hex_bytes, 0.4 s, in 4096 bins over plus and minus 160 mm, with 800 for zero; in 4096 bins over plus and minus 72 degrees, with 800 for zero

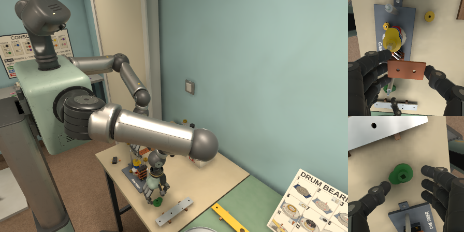R -84 879 688, -5 100 -2, -90 -6 -43, 48, tips 0 -34 145, 23 32 147, 0 32 146, -23 32 147. L -162 773 892, -2 100 -1, 77 2 63, 54, tips 0 37 145, 23 -31 146, 0 -35 147, -23 -31 146. Base. Camera 939, 0 53 85, 100 0 0

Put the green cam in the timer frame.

8078028038008008009E380080080080080080080080080080080080065666E917800800800AF9800800800800800800800800800800800800800800800
